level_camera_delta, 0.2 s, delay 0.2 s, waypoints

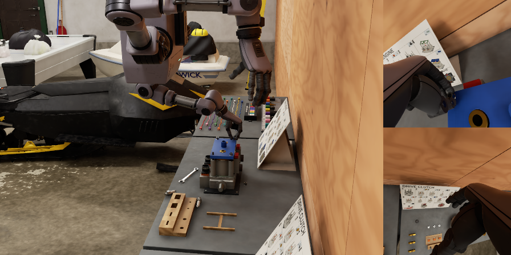R 145 301 1165, -35 89 30, 61 46 -65, 96, tips 15 -12 123, 26 105 124, 5 106 125, -16 106 122, -40 102 103. L 190 763 2002, -1 100 1, -98 0 -18, 4, tips 16 -35 124, 21 -58 127, 5 -51 123, -11 -40 60, -27 -38 55. Base. Camera 1753, -1 33 94, 100 2 0

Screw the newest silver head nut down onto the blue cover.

R500500500501500500500t500500500 L500500499499557500496t501488495i499511496m500503499r500499498l500499498 B500499500
